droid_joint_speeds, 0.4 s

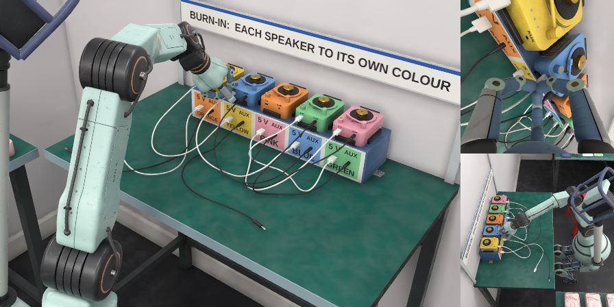R joints -22 6 90 -37 42 99, 613 124 123, 62 -13 -78, 39 -81 44, 0, tips 0 -9 133, 4 3 131, -8 5 133. Torso joints 11. Base. Camera -481 -705 828, 67 50 -54, 60 -80 1

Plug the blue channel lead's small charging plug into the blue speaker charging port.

[-0.01, -0.01, 0.02, -0.01, 0.00, 0.01, 1.00, 0.000, -0.005, 0.005, 0.009, 0.005, 0.007, -0.008, 0.004, 0.008, 0.000, 0.000, 0.000, 0.000]
